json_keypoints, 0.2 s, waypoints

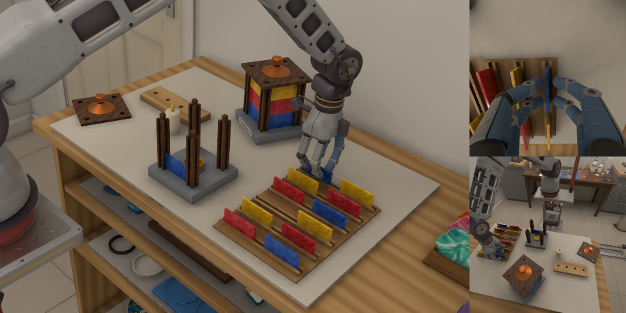R 839 -212 913, -1 1 -100, 100 0 -1, 14, tips 18 -14 146, 18 16 146, -18 16 146, -18 -16 146. Camera -44 -733 1624, 62 54 -57, 68 -73 5
{"arm": {"points": [840.3, -213.1, 1033.5, 822.6, -212.4, 913.6, 856.2, -212.5, 913.3], "thumb": [18.4, -14.0, 146.4], "index": [18.4, 15.7, 146.2], "middle": [-18.4, 15.6, 146.3], "ring": [-18.4, -15.5, 146.4]}}

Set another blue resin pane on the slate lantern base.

{"arm": {"points": [840.3, -213.0, 1031.7, 829.6, -212.5, 911.7, 849.8, -212.5, 911.6], "thumb": [18.4, -6.0, 146.4], "index": [18.4, 9.3, 146.2], "middle": [-18.4, 9.2, 146.3], "ring": [-18.4, -8.1, 146.4]}}
